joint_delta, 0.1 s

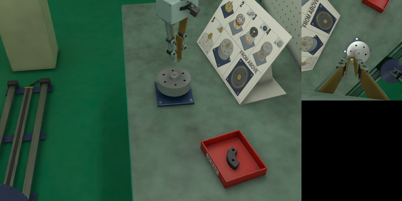R joints -13 49 86 1 44 -112, 892 202 158, 1 1 -100, -82 -57 -1, 18. Torso joints 204. Camera 724 -929 999, 4 73 -68, 100 -9 -3

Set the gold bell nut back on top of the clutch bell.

R515492521492491335482
